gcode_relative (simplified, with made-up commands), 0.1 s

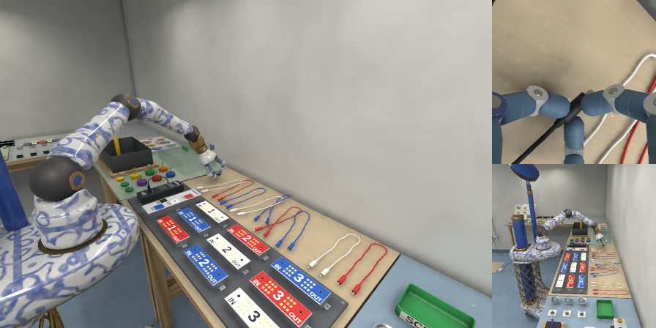R 687 204 30, 41 -20 -89, 0 -97 22, 12, tips 0 -13 132, 14 8 133, -12 7 132. Base. Camera 53 -718 538, 62 69 -37, 75 -66 1

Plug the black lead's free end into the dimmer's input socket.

G91 G1 X-4.9 Y-2.7 Z10.7 A2.1 B1.5 C-0.7 S0.0
